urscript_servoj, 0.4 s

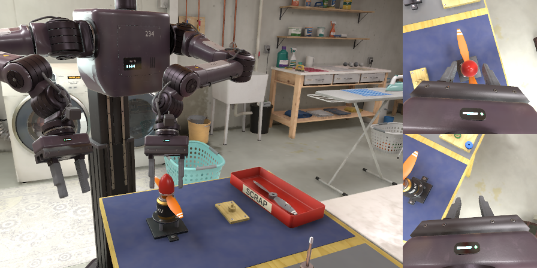R joints 105 101 -118 133 -51 -30 100, 427 -368 1025, 56 -6 -83, 14 -98 16, 42. L joints 76 5 -91 90 -62 -34 -55, 475 -156 989, 40 -33 -86, -64 -77 0, 60. Torso joints 824. Camera 1066 -602 1366, -69 66 -31, 68 73 3
servoj([1.8402, 1.7654, -2.0682, 2.3181, -0.8908, -0.5213, 1.7401]) # right
rq_move(158) # right
servoj([1.3304, 0.0837, -1.5956, 1.5731, -1.0760, -0.5993, -0.9642]) # left
rq_move(116) # left
set_torso([0.824])

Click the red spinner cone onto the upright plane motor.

servoj([1.8406, 1.7640, -2.0677, 2.3198, -0.8927, -0.5229, 1.7430]) # right
servoj([1.4118, 0.1414, -1.4877, 1.7036, -1.2568, -0.5479, -0.8322]) # left
